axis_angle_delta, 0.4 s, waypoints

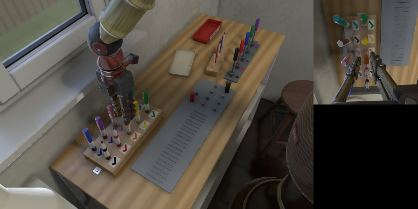R 712 24 143, 0 0 -100, -94 35 0, 28. Camera 463 476 755, 19 -63 -76, -97 -23 -6

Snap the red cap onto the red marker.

position: -0.9 -0.7 3.3; rotation: 0.77 -0.39 0.51 0.2
